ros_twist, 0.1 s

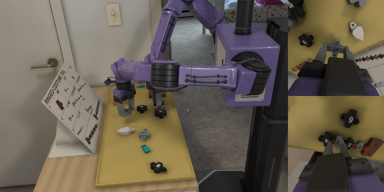R 408 -45 851, 1 0 -100, 52 -86 0, 27. L 545 40 855, 0 0 -100, 61 79 0, 54. Base. Camera 328 1081 1500, 11 -87 -48, -99 -8 -8

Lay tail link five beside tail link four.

right_twist: {linear: {x: 0.205, y: -0.181, z: -0.001}, angular: {x: 0.00, y: 0.00, z: -0.53}}
right_gripper: {position: 0.027}
left_twist: {linear: {x: -0.105, y: 0.011, z: -0.002}, angular: {x: 0.00, y: -0.01, z: 1.55}}
left_gripper: {position: 0.041}
cmd_vel: {linear: {x: 0.000, y: 0.000}, angular: {z: 0.00}}
